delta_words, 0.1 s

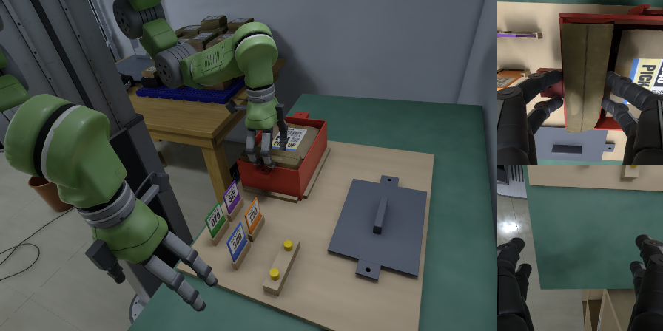R -192 391 266, 6 100 3, 92 -5 -40, 126, tips 18 -74 147, 18 74 147, -18 74 147, -18 -74 147. L -19 443 611, 0 100 -3, 45 3 89, 48, tips 18 35 147, 18 -30 146, -18 -30 146, -18 35 147. Base. Camera 565, -10 60 79, 99 16 0

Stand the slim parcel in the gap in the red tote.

R near 1 tipaway 0 L left 2 down 3 near 4 tipnear 4 tipleft 2 open 2t500499499i500496500m500496500r500499500 B500500500
